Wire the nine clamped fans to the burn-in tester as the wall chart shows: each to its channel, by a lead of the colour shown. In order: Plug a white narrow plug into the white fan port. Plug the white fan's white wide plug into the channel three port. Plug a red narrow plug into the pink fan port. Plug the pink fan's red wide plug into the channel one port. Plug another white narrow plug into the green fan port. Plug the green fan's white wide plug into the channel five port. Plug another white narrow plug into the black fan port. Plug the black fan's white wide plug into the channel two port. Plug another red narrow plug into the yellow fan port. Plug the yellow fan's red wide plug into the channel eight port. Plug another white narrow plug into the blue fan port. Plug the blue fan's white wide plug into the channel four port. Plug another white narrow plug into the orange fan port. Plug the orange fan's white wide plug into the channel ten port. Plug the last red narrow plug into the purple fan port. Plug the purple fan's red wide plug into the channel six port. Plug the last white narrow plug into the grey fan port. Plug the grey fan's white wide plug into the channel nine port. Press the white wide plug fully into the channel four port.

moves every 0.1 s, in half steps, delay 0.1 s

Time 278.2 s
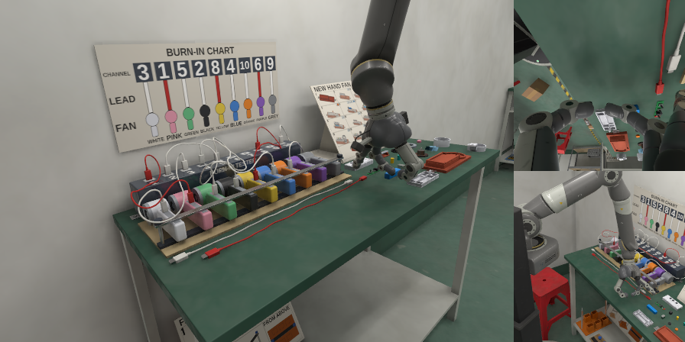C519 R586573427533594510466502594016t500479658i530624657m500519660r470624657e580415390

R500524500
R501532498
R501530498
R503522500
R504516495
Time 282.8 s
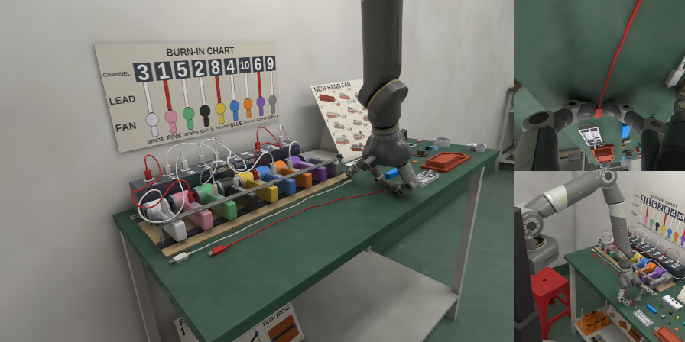C519 R586584432525593525454489588007t500484656i530624657m500514660r470624657e558426385

Rt500499502m500499500
Rt500499501i500499501m500497498r500499501
Rt500501499i500493506m500495496r500493506
hold
R497502503t500502500i500492506m500494497r500492506
R497496503i500492506r500492506
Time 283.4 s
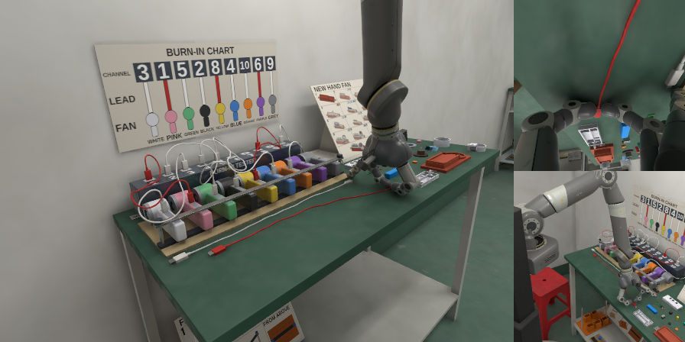C519 R586584433525593525453489588005t500483656i530619662m500512660r470619662e558426385

R497490503i500492506r500492506
R499482502i500492505m500496498r500492505
R500474500t500502499i500492505m500498499r500492505
R500476500i500496503m500499500
R500484500i500499500r500499501
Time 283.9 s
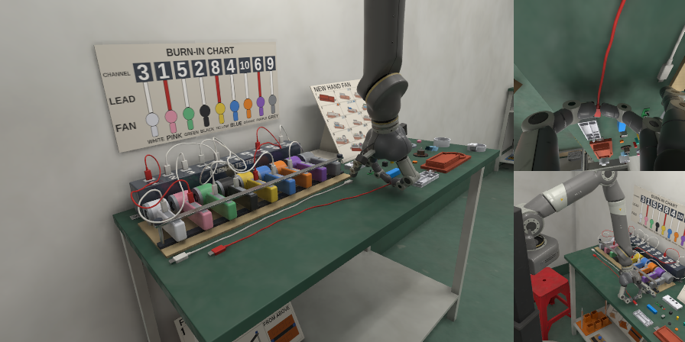C519 R585580433525593526453488588005t500483657i530607670m500511660r470607670e561422385

R500490500i500502499m500498500r500502499
hold
Rt500502499i500503498r500503498
hold
hold
